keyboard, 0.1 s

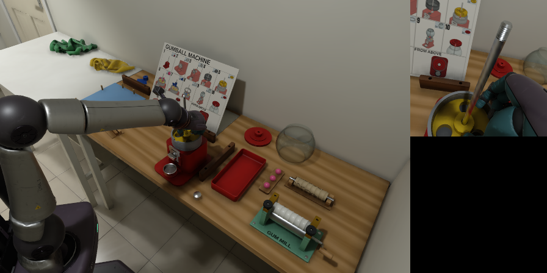R -58 652 757, -20 93 30, 82 -1 57, 25, tips 15 19 124, 15 75 126, 6 43 73, -10 40 65, -21 39 59. Base. Camera 823, 0 67 74, 100 0 0

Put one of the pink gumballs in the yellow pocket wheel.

> d13 r5 s10 k2 e2 l1 x8 thumb 0 4 -1 index 0 -5 -1 middle 0 0 -1 ring 0 0 -1 little 0 0 -1
